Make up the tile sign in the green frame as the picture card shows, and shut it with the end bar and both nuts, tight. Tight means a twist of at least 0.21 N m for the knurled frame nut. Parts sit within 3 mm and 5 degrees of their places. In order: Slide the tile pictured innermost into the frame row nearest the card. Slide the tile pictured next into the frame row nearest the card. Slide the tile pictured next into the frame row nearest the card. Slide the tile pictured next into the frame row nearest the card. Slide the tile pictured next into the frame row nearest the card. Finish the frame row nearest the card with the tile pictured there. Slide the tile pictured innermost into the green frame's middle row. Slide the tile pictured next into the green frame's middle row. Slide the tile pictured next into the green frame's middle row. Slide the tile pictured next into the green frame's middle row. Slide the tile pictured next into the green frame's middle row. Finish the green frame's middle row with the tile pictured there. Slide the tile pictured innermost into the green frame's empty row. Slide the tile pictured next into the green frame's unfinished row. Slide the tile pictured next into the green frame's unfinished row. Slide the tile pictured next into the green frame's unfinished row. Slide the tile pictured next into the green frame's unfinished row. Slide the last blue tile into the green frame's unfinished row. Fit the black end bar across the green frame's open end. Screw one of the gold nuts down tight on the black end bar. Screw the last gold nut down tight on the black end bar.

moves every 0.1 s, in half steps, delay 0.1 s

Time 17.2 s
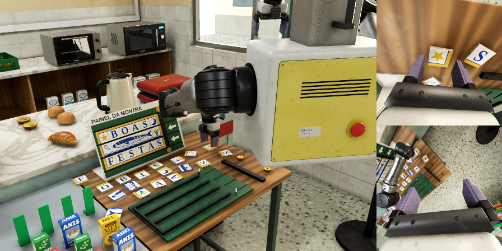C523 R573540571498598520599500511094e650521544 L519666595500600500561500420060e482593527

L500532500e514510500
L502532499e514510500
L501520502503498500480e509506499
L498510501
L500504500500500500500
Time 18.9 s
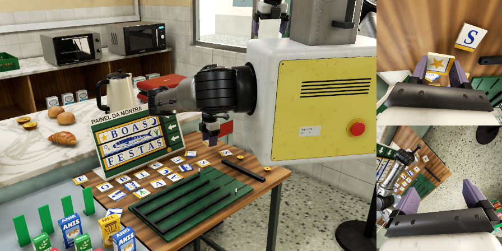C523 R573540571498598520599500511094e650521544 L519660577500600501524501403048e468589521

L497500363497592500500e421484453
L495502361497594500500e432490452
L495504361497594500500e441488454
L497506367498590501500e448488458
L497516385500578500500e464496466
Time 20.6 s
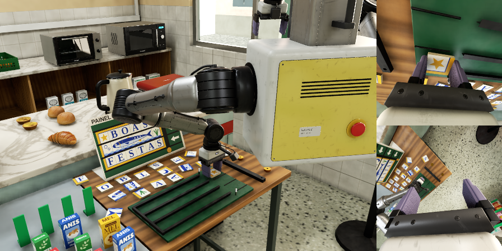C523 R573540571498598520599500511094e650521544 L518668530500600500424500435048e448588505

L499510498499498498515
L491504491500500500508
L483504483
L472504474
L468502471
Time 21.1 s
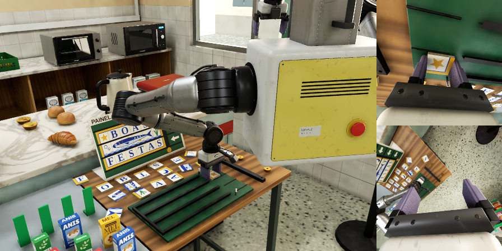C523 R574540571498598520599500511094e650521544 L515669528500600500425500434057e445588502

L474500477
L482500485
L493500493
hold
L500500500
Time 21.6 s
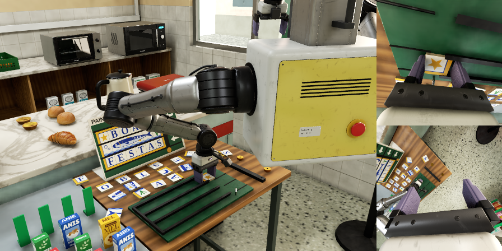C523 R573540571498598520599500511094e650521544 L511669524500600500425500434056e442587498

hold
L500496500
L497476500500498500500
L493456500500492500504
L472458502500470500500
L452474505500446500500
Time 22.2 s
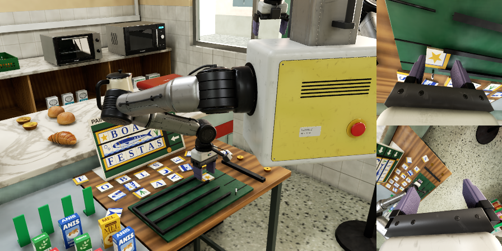C523 R574539571498598520599500511094e650521544 L507662524500600500435500424057e439584496

L429490503498422501500
L417498504500408500500e460480440
L411502506500400500500
L410500507500400500500
L409500506500400500500
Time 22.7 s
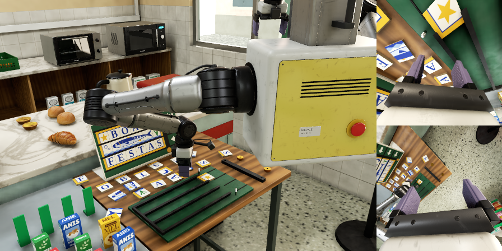C523 R573539571498598520599500511094e650521544 L484661526501600500516500401060e429579480

L410500504500400500500
L411500506500400503500
L411500506500400503500
L410500507500400500500
L409500506500400500500
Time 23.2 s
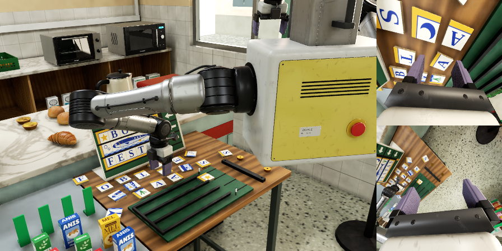C523 R573540571498598520599500511094e650521544 L460661527500600500589500455060e424576467

L410500507501400502500e490482472
L411500506501400502500e493486480
L411500506500400500500e495488482
L413502505500402500500
L426512506500416500500
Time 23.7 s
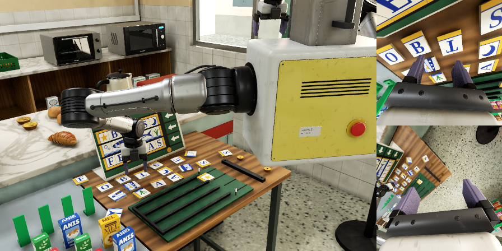C523 R573539571498598520599500511094e650521544 L439661528500600500593500536060e422572461

L442524504500434500500
L462522502501458502500
L480516502501478502500
L493510500500490500500
L498506501
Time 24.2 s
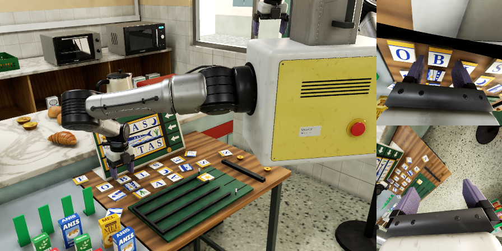C523 R573540571498598520599500511094e650521544 L430666529500600500574500567060e423574461

L500502500
hold
hold
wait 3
L500514500
L498528501
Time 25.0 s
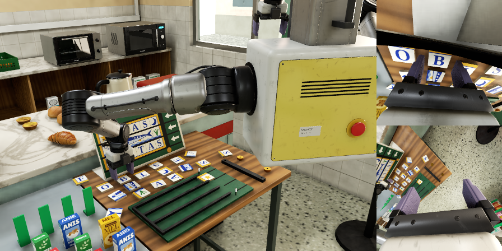C523 R573540571498598520599500511094e650521544 L429667529500600500574500567060e423575462

L500528500
L500520500500500500479
L500510500
L500504500
hold
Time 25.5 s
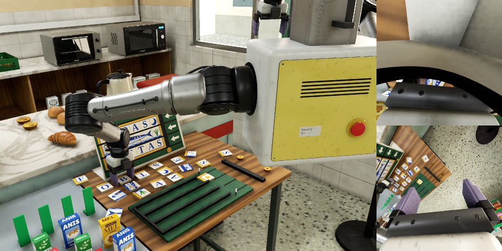C523 R573539571498598520599500511094e650521544 L429672529500600500574500567060e424577464

hold
hold
hold
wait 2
L501474502
L508448501
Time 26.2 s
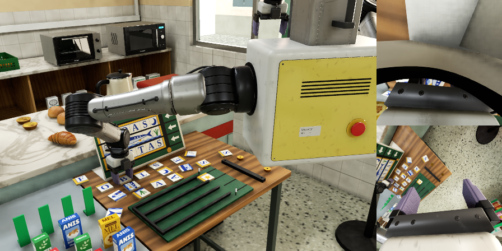C523 R573540571498598520599500511094e650521544 L430672529500600500575500567048e423576463

L538442502
L573454503
L609476506e503498518
L629492507
L638500508500502500500
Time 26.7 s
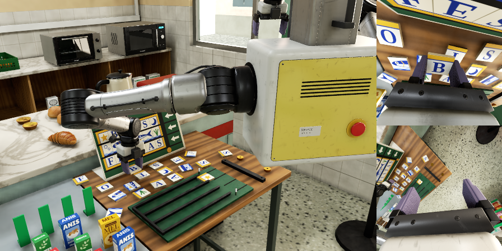C523 R573540571498598520599500511094e650521544 L447661530500600500574500567048e423574464

L638500508
L638500508
L638500508e535536573
L635502508e541534579
L636500509
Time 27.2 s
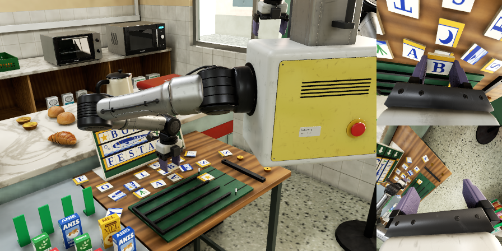C523 R573540571498598520599500511094e650521544 L484660532500600500575500566048e431583482

L635500508
L632504507
L614516505
L591528504e562538554
L558526503
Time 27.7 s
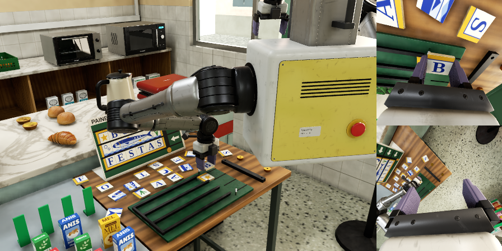C523 R574539571498598520599500511094e650521544 L519664535500600500575500566048e448596501

L530518501
L510510500
L503506500
hold
hold
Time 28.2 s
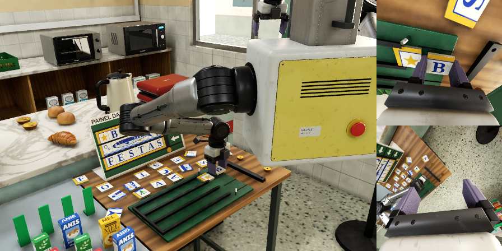C523 R573540571498598520599500511094e650521544 L523667535500600500575500566048e451598503

hold
L500508500
L500514500
L502514499
L499510498500500500514
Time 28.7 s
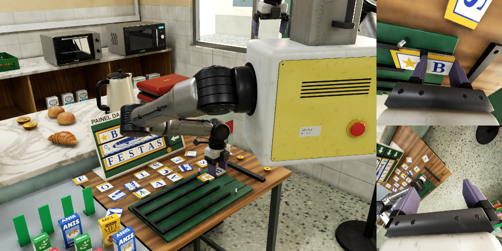C523 R573540571498598520599500511094e650521544 L524669535500600500575500566048e452599502

L490504492500500500508
L478504483
L468502471
L461500466
L461500466
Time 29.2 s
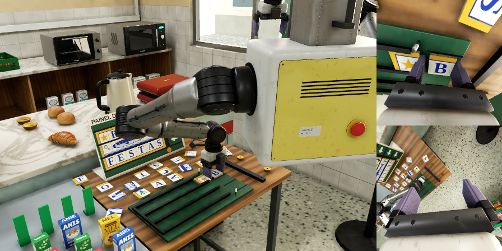C523 R573540571498598520599500511094e650521544 L518669530500600500575500566056e447598497

L463500468
L472500474
L481500484
L493502493
hold
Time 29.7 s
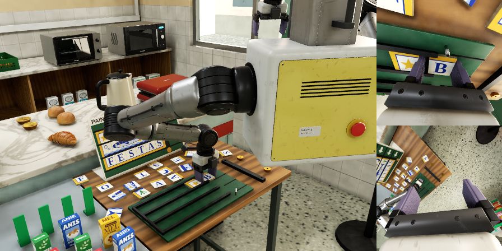C523 R573540571498598520599500511094e650521544 L511669524500600500575500566056e441596491

L499500498
hold
hold
hold
L498476501
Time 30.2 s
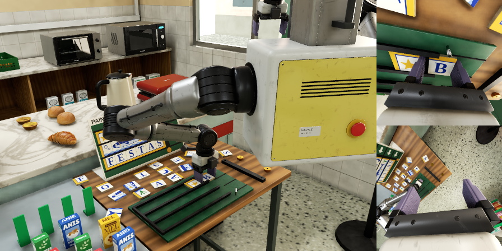C523 R573540571498598520599500511094e650521544 L511669524500600500575500566056e441596491

L490454500500500500504e486470500
L459458497
L423474495
L390488489
L369498487
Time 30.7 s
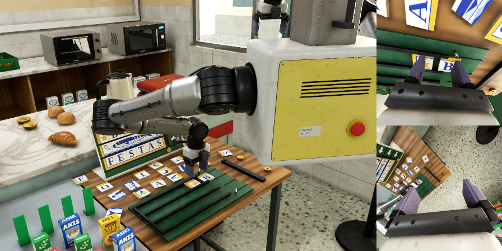C523 R573540571498598520599500511094e650521544 L497661523500600500575500566060e432586481

L358502490
L358500490
L360498489
L360500489
L360500489
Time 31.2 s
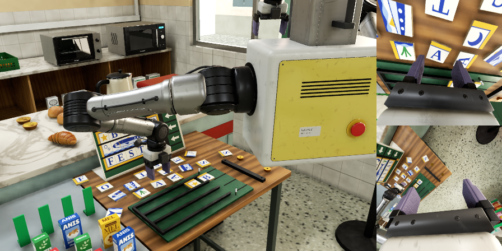C523 R573540571498598520599500511094e650521544 L459661519500600500575500566060e422573459

L361500490
L361500490
L364504491
L381512491
L407522492
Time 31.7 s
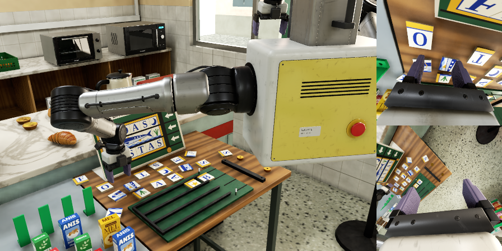C523 R573540571498598520599500511094e650521544 L423662517500600500575500566060e421568450

L442522494
L470518499e501502512
L490510500
L497504502
hold
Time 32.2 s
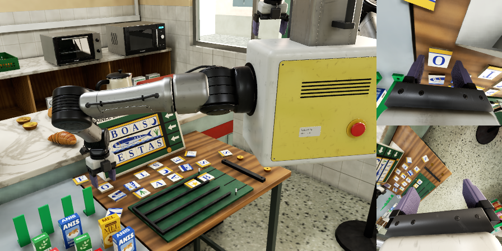C523 R573539571498598520599500511094e650521544 L414666516500600500575500566060e421569452

L500502500
hold
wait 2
L500514500
L500528500
L502528499
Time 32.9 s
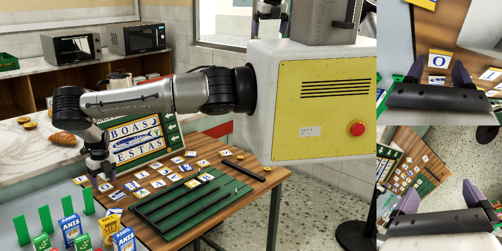C523 R573540571498598520599500511094e650521544 L414668516500600500575500566060e421571453

L503520500500500500479
L500510500
L498504501
hold
hold
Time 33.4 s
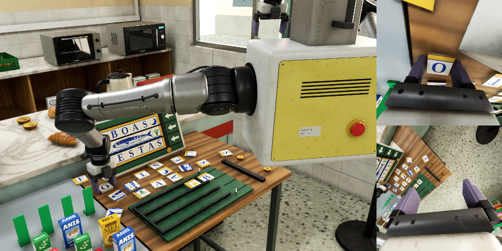C523 R573540571498598520599500511094e650521544 L414672516500600500575500566049e421572455

hold
hold
hold
L500474500
L504446499
L517432503
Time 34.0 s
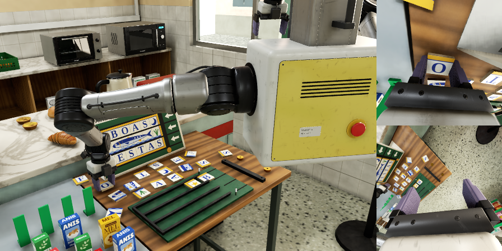C523 R573539571498598520599500511094e650521544 L415665516500600500575500566048e421569452

L542440507
L582460516
L616484519
L637496524
L641500523
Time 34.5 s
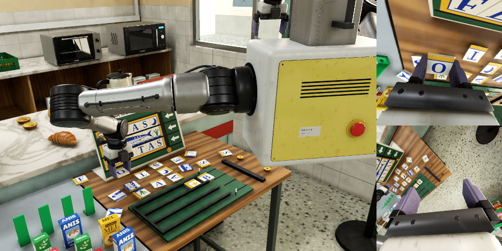C523 R573540571498598520599500511094e650521544 L442657521500600500575500566048e421568453

L641500523e511524561
L639500524e516528572
L640498526
L641502523
L641502523
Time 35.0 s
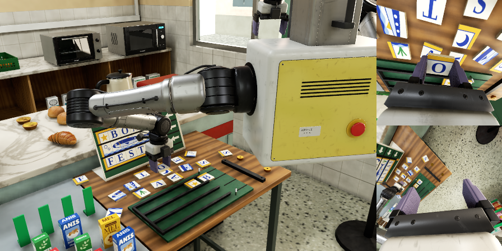C523 R573539571498598520599500511094e650521544 L475658527500600500575500566048e426577471

L639500524
L639498524e560546599
L638500523e570544600
L625504522e572542589
L608512517e572542571
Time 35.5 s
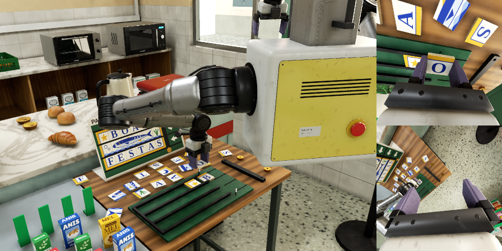C523 R574539571498598520599500511094e650521544 L512658533500600500575500566048e442590496

L577528512e558536547
L546540507
L520536503
L506524501
L498512501
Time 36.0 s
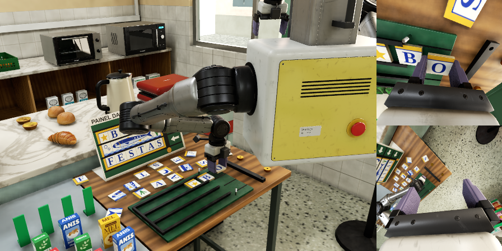C523 R573540571498598520599500511094e650521544 L524666535500600500575500566048e452597503

L498506501
hold
L499502498
hold
hold
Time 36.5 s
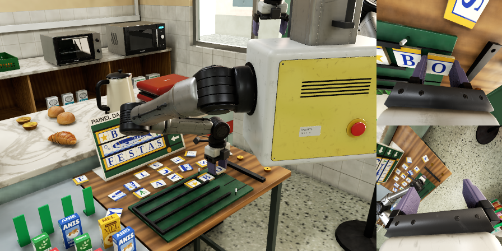C523 R573540571498598520599500511094e650521544 L523667535500600500575500566048e451598503

hold
L500506500
L499512498
L500514497
L498510497500500500515
L490504492500500500508
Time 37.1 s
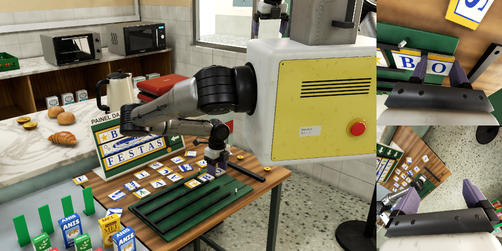C523 R573540571498598520599500511094e650521544 L523669535500600500575500566048e452599502

L480502482
L470502472
L464500466
L461500466
L463500468
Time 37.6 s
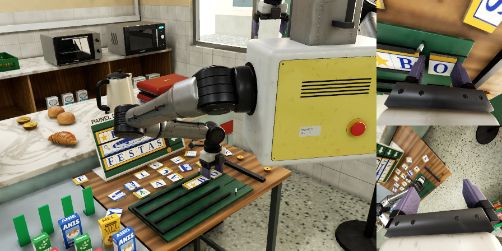C523 R573540571498598520599500511094e650521544 L517669529500600500575500566056e445597495

L470500475
L480500482
L490500492
hold
hold
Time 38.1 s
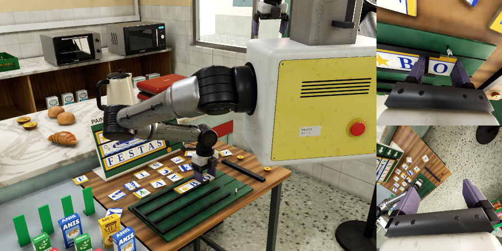C523 R573540571498598520599500511094e650521544 L511669524500600500575500566056e441596491

hold
L500476500e495484506
L492454499500502500504
L463458499500504500500
L431476495498508501500
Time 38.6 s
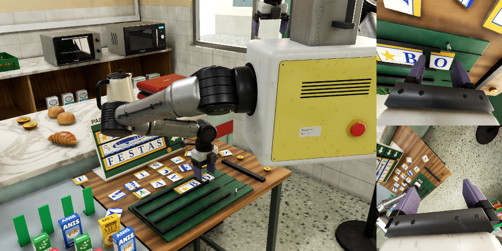C523 R574539571498598520599500511094e650521544 L508663524500600500576500565057e438591489

L403490490500512500500
L384496491500516500500
L377500491500516500500
L379502492500516500500e465454429
L397514492500514500500e476462448
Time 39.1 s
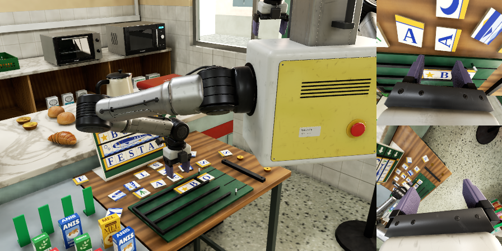C523 R573539571498598520599500511094e650521544 L478661521500600500584500554060e426579470

L418522494500510500500e486480463
L448522495500506500500e494494477
L470516496500504500500
L488510501
L496506501
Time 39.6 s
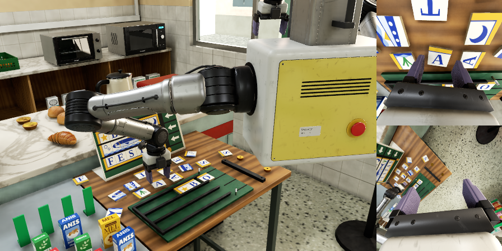C523 R573540571498598520599500511094e650521544 L465666520500600500587500549060e424576464

hold
L502502499
hold
hold
hold
L500514500
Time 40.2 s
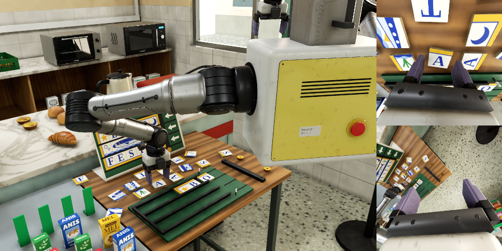C523 R573540571498598520599500511094e650521544 L465666520500600500587500549060e424576465

L500528500500502500500
L503528500
L502520499500500500479
L500510500
L498506501
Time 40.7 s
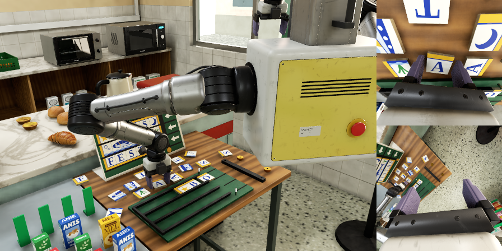C523 R573539571498598520599500511094e650521544 L465672520500600500587500549060e425579466

hold
hold
hold
hold
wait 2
L502472499
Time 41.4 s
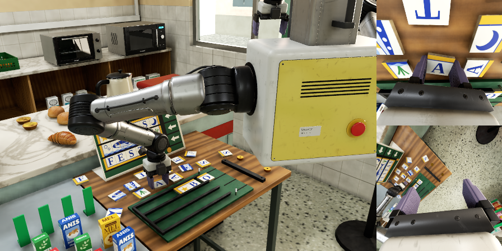C523 R573540571498598520599500511094e650521544 L465672520500600500587500549048e425579467

L508446501
L533442509500496500500
L567454519500494500500
L599474526500490500500e522520563
L617490530500488500500
